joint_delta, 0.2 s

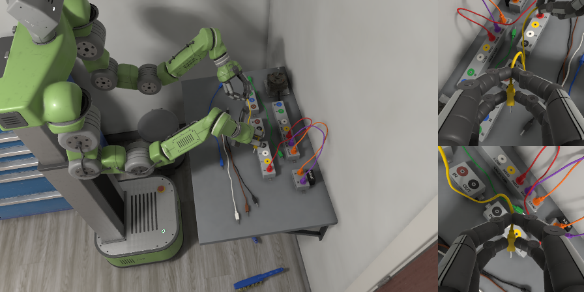R joints -1 -14 74 63 44 -105 73, 624 -136 139, 57 20 -80, 70 -63 34, 0, tips 18 -4 147, 18 7 147, -18 11 145, -18 -11 145. L joints -3 2 58 71 72 -123 83, 608 49 174, 40 -50 -77, -88 -45 -17, 0, tips 18 6 147, 18 -6 147, -18 -11 146, -18 11 146. Torso joints 686. Base. Camera 440 -899 1246, 3 56 -82, 99 -14 -6

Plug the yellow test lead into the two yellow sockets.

R513474483546460588521500t500525485i500465476m500471483r500529484 L458493468541429634502500t500475484i500535477m500532481r500469481 B500500500
